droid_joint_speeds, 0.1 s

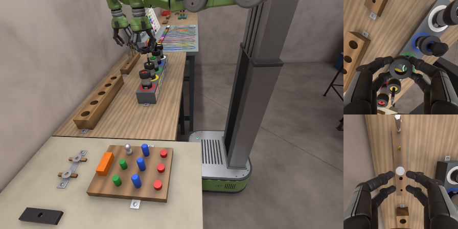R joints -1 15 55 31 130 127 -43, 601 -208 1008, -1 -9 -100, -100 3 1, 25, tips 19 -22 145, 18 19 145, -18 19 145, -18 -20 145. L joints -32 -25 97 30 44 -126 108, 431 -16 1028, 1 0 -100, -85 -53 0, 33, tips 19 25 146, 18 -24 146, -18 -22 146, -18 22 146. Torso joints 838. Base. Camera 191 822 1304, 12 -76 -64, -99 -10 -7

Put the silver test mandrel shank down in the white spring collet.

[0.00, 0.02, -0.02, -0.01, 0.00, -0.01, 0.01, 0.73, 0.000, 0.000, 0.000, 0.000, 0.000, 0.000, 0.000, 0.000, 0.000, 0.000, 0.000, 0.000, -0.06, -0.50, -0.07, 0.70, 0.16, -0.21, 1.56, 0.86, 0.000, 0.000, 0.000, 0.000, 0.000, 0.000, 0.000, 0.000, 0.000, 0.000, 0.000, 0.000, 0.000, 0.000, 0.000, 0.00]
